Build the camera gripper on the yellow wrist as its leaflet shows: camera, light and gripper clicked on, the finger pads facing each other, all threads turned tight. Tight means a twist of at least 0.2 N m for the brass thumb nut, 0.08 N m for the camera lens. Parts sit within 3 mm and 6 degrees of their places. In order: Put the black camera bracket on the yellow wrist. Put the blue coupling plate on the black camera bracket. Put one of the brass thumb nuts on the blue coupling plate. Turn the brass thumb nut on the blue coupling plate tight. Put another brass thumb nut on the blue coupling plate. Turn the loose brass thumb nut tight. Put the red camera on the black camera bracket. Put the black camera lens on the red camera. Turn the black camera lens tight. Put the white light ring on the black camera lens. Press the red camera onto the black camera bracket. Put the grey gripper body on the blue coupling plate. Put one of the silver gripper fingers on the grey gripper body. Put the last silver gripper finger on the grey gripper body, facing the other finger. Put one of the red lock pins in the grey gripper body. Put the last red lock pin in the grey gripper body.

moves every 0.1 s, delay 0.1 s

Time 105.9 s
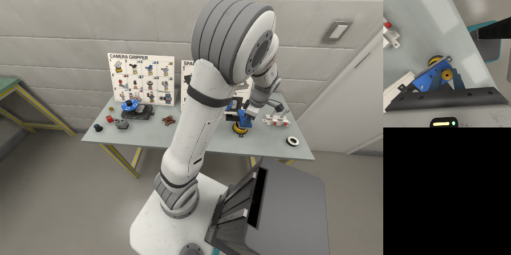C552 R565631360500600500444500417025e511521306 E438552

R499499500500554500500
R499499500500554500500
R499499500500554501500
R499499500500555501500
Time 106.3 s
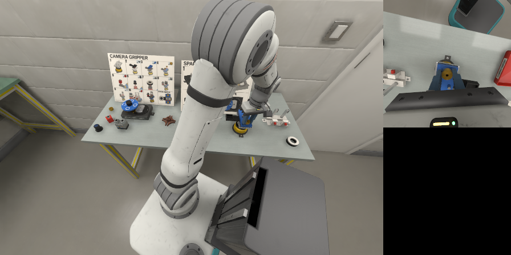C552 R565631360500600500401500490025e511521306 E438552

R499499500500551501500
R499499500500533500500
hold
hold
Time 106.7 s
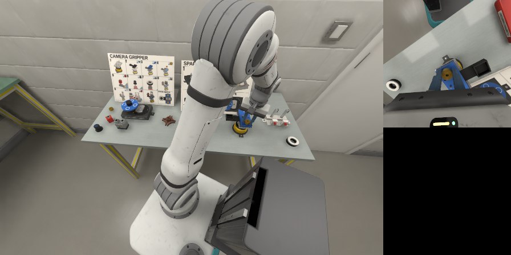C552 R565631360499600500416499554025e511521306 E438552

hold
R499499500500500500510
R499499500500500500507
hold
hold
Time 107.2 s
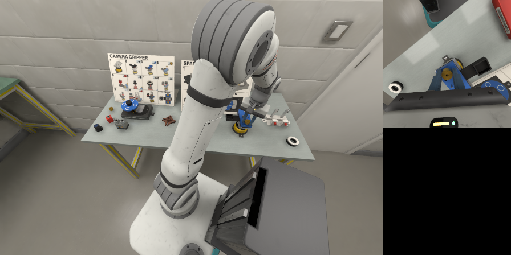C552 R565631360499600500417499556029e511521306 E438552

R501500500500488500500
R501500500500467500500
R500500500500452500500
R500500500500446500500
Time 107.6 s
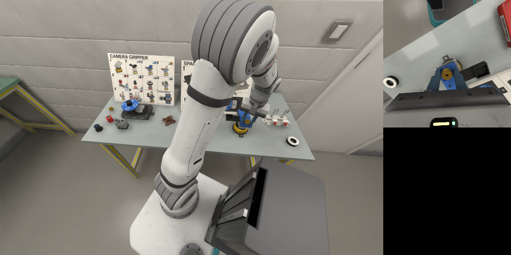C552 R565631360499600500407499537032e511521306 E438552

R500500500500446500500
R500500500500446500500
R500500500500446499500
R500500500500446499500
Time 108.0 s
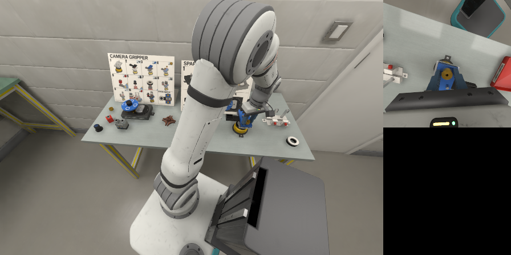C552 R565631360499600500408499462032e511521306 E438552

R500499500500446500500
R500499500500445500500
R500500500500445500500
R499500500500446500500
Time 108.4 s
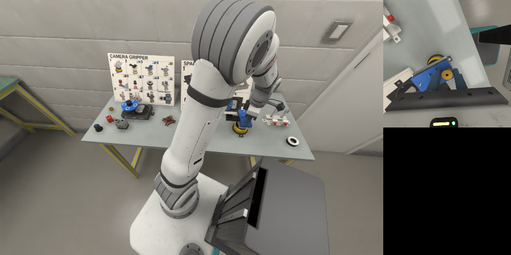C552 R565631360499600500462500408032e511521306 E438552

R500500500500446500500
R500500500500446499500
R500500500500446499500
R500500500500446500500
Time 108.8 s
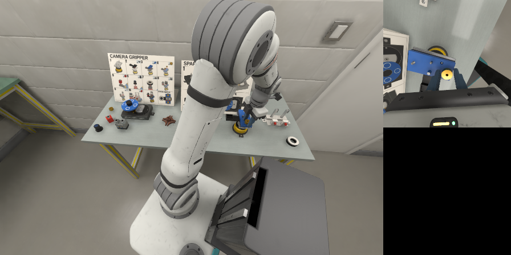C552 R565631360499600500529501404032e511521306 E438552

R500499500500446500500
R500500500500446499500
R499500500500446499500
R500500500500446500500
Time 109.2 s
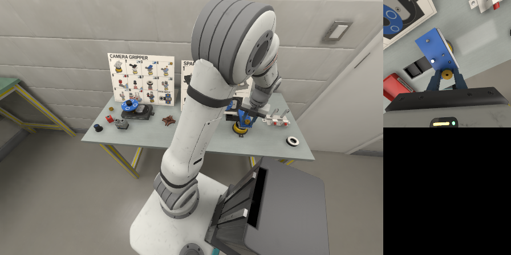C552 R565631360499600501592501461032e511521306 E438552

R500500500500446500500
R500500500500446499500
R500500500500445499500
R500499500500445499500
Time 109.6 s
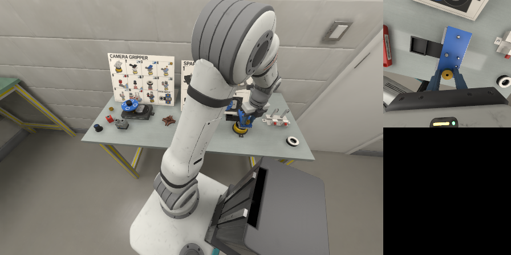C552 R565631360499600501593501537032e511521306 E438552

R500500500500446500500
R500500500500446500500
R500500500500446499500
R500499500500446499500
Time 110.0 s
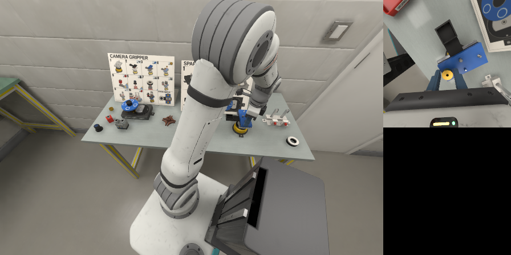C552 R565631360499600500540500592032e511521306 E438552

R499499500500446499500
R500500501500446500500
R500500500500458500500
R500500500500478500500
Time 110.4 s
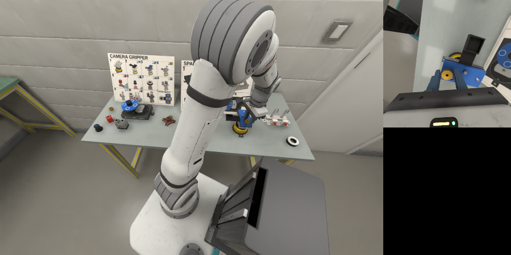C552 R565631361499600500464499593032e511521306 E438552

hold
hold
R500500500500501500486
hold
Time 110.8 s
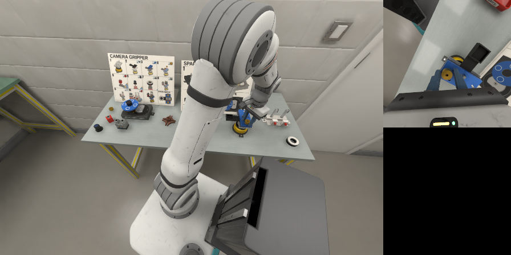C552 R565631360499600500446499584032e511521306 E438552

R500500500500500500500
hold
R500500500500512500500
R500500500500534500492
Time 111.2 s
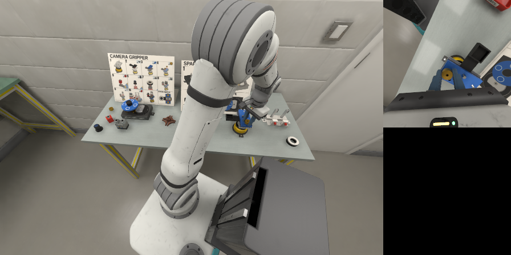C552 R565631360499600500446499584025e511521306 E438552

R500500500500551500500
R500500500500556500500
R500500500500557501500
R500500500500557501500
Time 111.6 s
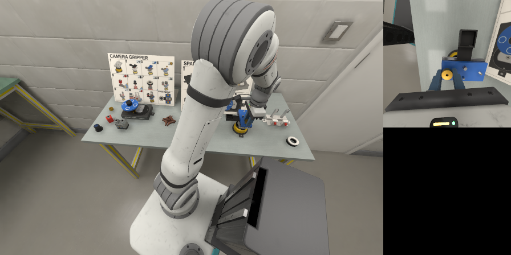C552 R565631360500600500495500600025e511521306 E438552

R500500500500557500500
R500500500500557500500
R500500500500557500500
R500500500500557501500
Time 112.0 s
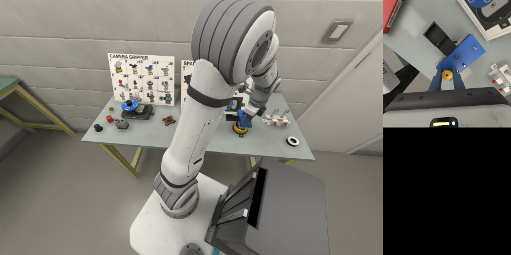C552 R565631361499600500570500572025e511521306 E438552

R500500500500557501500
R500500500500557501500
R499499500500556500500
R499499500500556501500
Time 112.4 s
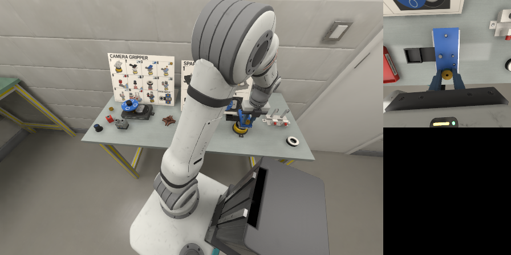C552 R565631361499600500599501488025e511521306 E438552

R499499500500557501500
R499499500500557501500
R499499500501557501500
R499499500501557501500
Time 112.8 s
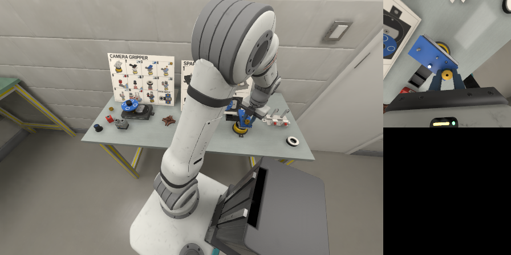C552 R565631361500600500559500419025e511521306 E438552

R499499500500557501500
R499499500500557501500
R499499500500557500500
R499499500500557500500
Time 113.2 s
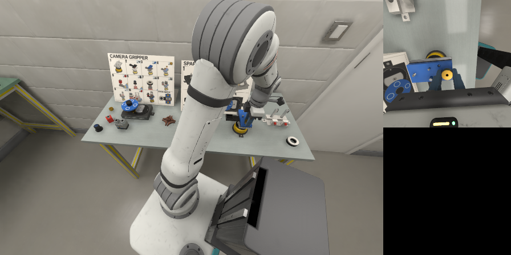C552 R565631360499600500481500402025e511521306 E438552

R499499500501557500500
R499499500501557501500
R500499500500558501500
R500499500500558500500
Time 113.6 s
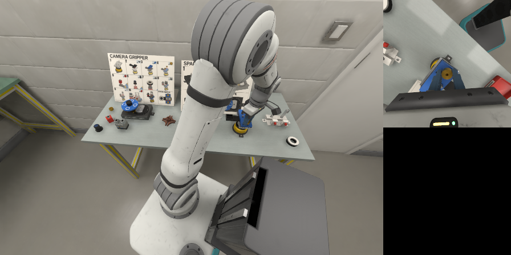C552 R565631360499600500416500446025e511521306 E438552

R500499500500558500500
R499500500500558500500
R499500499500545500500
R499500499500523500500
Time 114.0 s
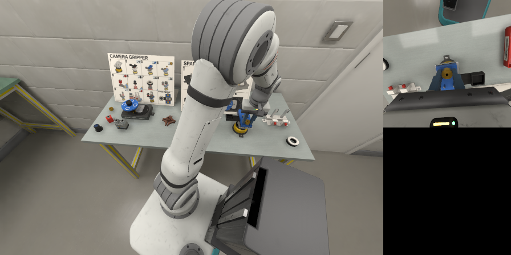C552 R565631361499600500403499525025e511521306 E438552

hold
hold
hold
hold
R500500500500508500500
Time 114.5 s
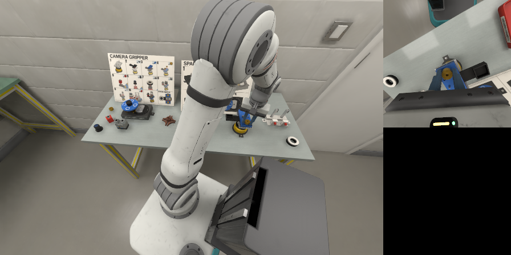C552 R565631360500600500410499544025e511521306 E438552

R500500500500514500500
R500500501500511500500
hold
hold
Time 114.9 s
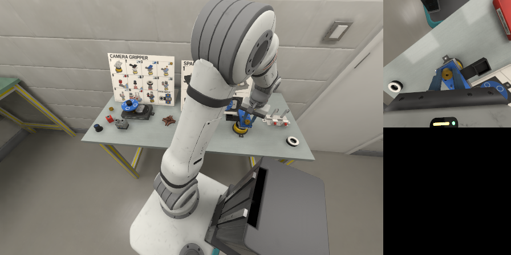C552 R565631360500600500417500555025e511521306 E438552

hold
hold
R500500500500500500510
R500500500500500500509
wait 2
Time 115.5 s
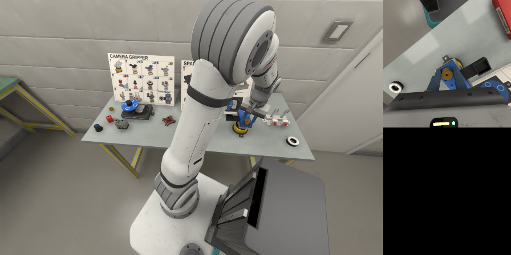C552 R565631360500600500417500556031e511521306 E438552

R500495500
R500486500
R499477502
R499471505500499500500
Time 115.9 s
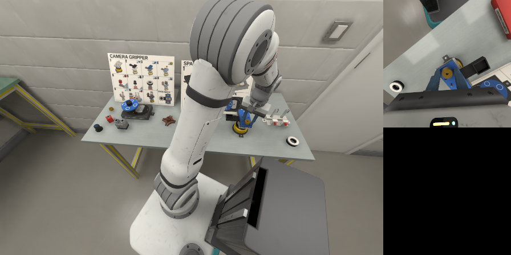C552 R565629360500600500417500556034e510521305 E438552

R498468512500496500500
R497464521500492500500
R494461528500490500513
R491458532500488501500
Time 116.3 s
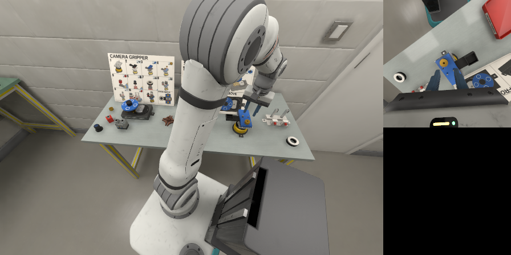C552 R564617364500600500415500552034e507519303 E438552

R487457533500487501500
R484457533500487500500
R479460534500485500500
R474466537500483500500
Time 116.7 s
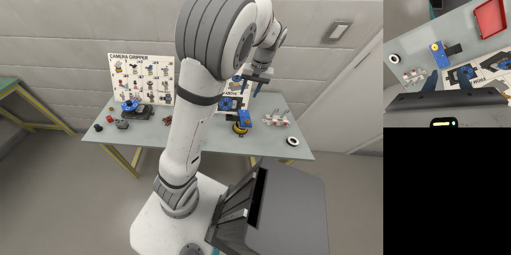C552 R559598378499600500406499534047e505520306 E438552

R470474540500482500500
R466481541500481500500
R464485540500481500500
R461489539501481501500
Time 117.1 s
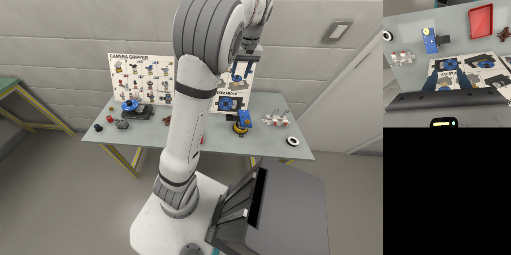C552 R546586394500600500400500509047e503522313 E438552

R459492538501480501500
R457495536500480500500
R455497535500481500500
R453499533500481500500
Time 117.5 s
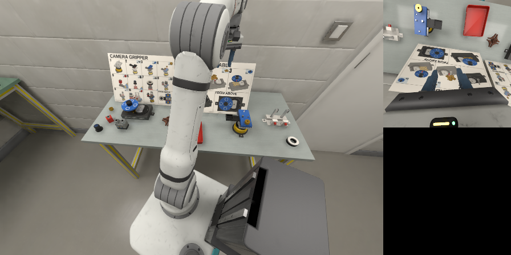C552 R532582408500600500401500484047e499525322 E438552

R452500531501481500500
R451501529501481501500
R449503526500481501500
R448505524500481500500
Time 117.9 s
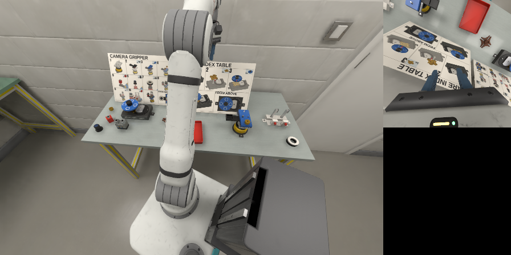C552 R509581422500600500411500455047e494529331 E438552

R447505522500482500500
R446505520500482500500
R446506518500482501500
R445507515500482501500
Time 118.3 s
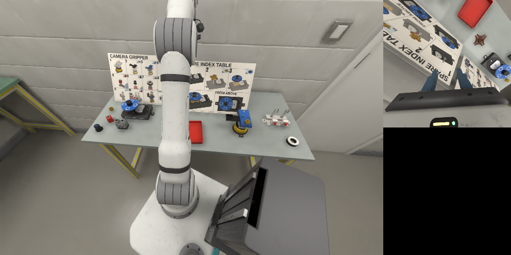C552 R487583431500600499426500432047e486534340 E438552

R445507512501483500500
R444508509501483500500
R443508507500483500500
R444510505500483500500
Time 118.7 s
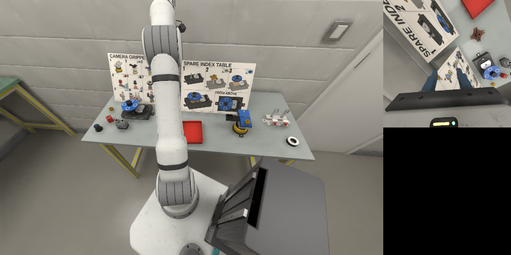C552 R464586436500600500446500416047e477538345 E438552

R444510503500483501500
R444510500500483501500
R444512499500484500500
R444514497500484500500
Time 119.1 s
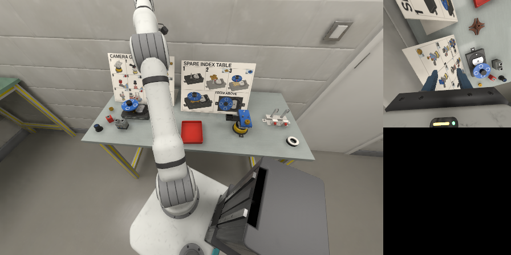C552 R441590437500600500468500405047e466544349 E438552

R445514494500484501500
R446515492500484501500
R446516490500484500500
R447519488500484500500
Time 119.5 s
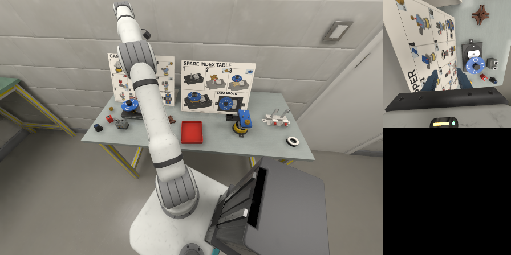C552 R418596435500600500491500400047e455550351 E438552

R448520487500485500500
R450522486500486501500
R451525484500486501500
R454528483500486500500
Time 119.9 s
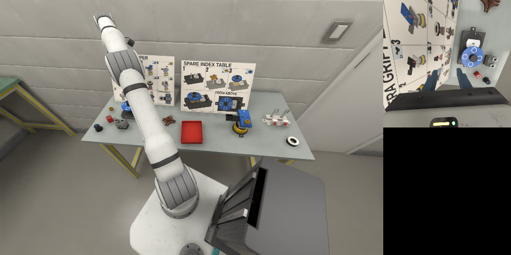C552 R396605429500600500513499401047e444556351 E438552

R458533482500487500500
R461538483501488500500
R465540482500489501500
R467541481500489501500
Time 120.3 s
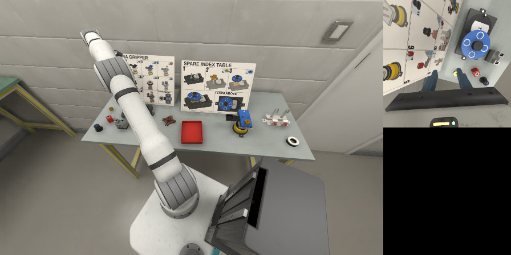C552 R378619422501600500532500405047e434560348 E438552

R469541480500490500500
R472540479500490500500
R476534481500492501500
R483526485500494501500
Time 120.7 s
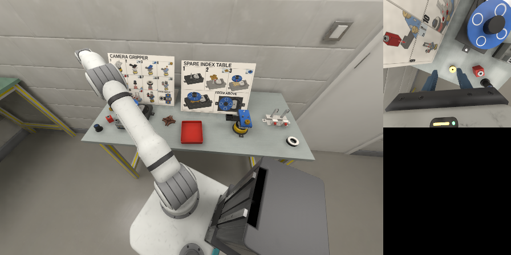C552 R365636413501600500546500411047e427564346 E438552

R490515491500496500500
R496506496
hold
hold
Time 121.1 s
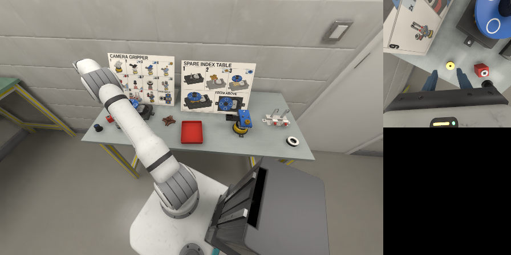C552 R360643409500600500551500414047e424566345 E438552

R500499500
hold
hold
R502508498
R503516496
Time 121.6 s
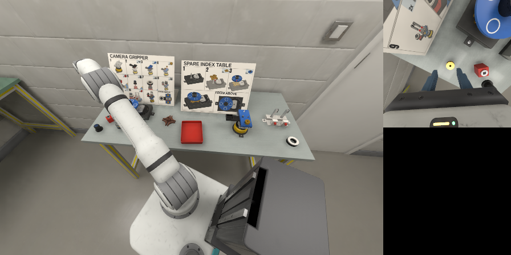C552 R360643409500600500551500414047e424566345 E438552

R503520495
R503518495
R502516497
R502514498
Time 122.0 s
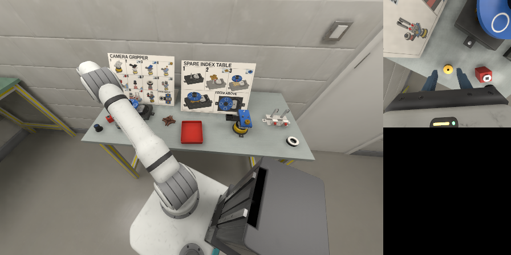C552 R362651407500600500551500414047e424566344 E438552

R501513499
R500511500
R500506500
R500502500
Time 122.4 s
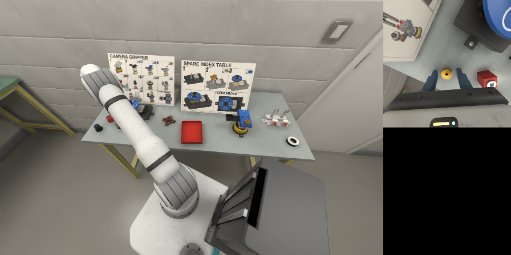C552 R362656407500600500551500414047e423568345 E438552

hold
R500500500500500500460
R500500500500500500460
R501499500500500500460
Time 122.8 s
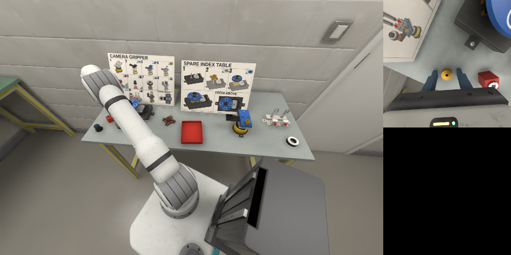C552 R362657407500600500551500414047e423568345 E438552

R501499500500500500460
R500500500500500500464
hold
hold
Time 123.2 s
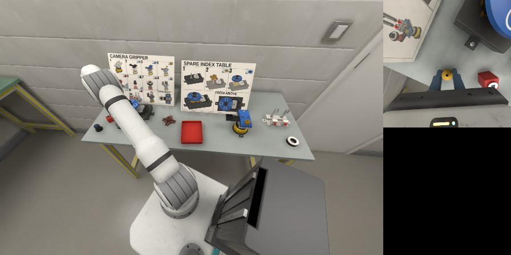C552 R362657407500600500551500414025e423568345 E438552

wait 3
R501489501
R503477503
R508467509501499501500
R514464514500498500500
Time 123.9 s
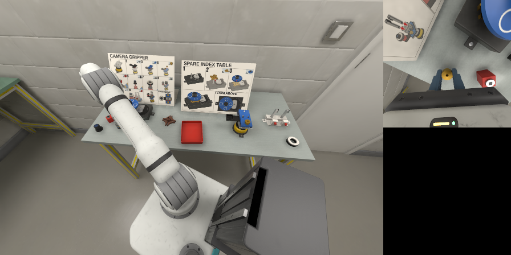C552 R362652407500600500551500414024e424566345 E438552

R520459519500497500500
R524456520500496500500
R527453520500496500500
R528454519500497499500
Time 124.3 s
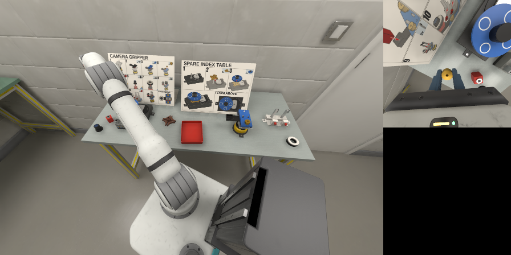C552 R370636414500600500555500416024e430561346 E438552

R530456518500497499500
R534458517500496500500
R539462517500495500500
R542465517500495500500
